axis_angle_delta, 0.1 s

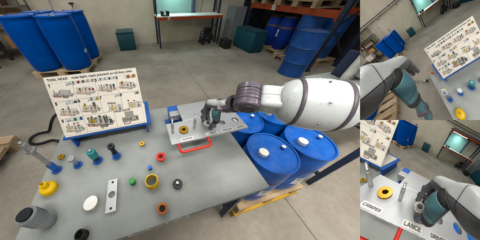R 637 -268 181, 1 15 -99, 100 3 1, 33, tips 21 29 153, 35 82 155, 9 82 153. L 635 544 434, 1 0 -100, -100 -1 -1, 119, tips 21 14 152, 30 -130 154, 6 -130 154. Base. Head -14 44. Camera 218 -20 647, 70 -18 -69, -24 -97 0

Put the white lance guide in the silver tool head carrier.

right position: 0.0 0.0 -0.1; rotation: 0.27 0.96 0.05 0.1; gripper: 3.3; thumb: 0.0 0.0 0.0; index: -0.1 0.1 -0.1; middle: 0.0 0.1 0.0
left position: 0.0 0.0 0.0; thumb: 0.0 0.0 0.0
base: 0.0 0.0 0.0
